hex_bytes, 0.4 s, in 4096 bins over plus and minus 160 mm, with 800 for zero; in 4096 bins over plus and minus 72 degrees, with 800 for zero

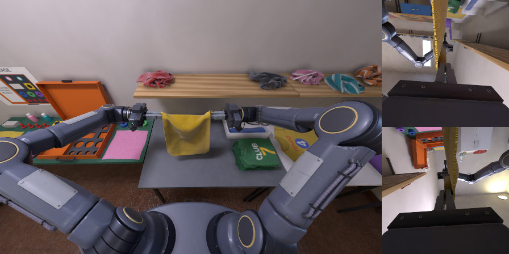R 89 393 422, -100 5 0, 0 1 -100, 4. L -136 392 422, 100 4 0, 0 -1 100, 4. Base. Head 0 48. Camera 774, 0 74 67, 100 0 0

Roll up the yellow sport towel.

800800800800800800FFF800800800800800800FFF800800800800800
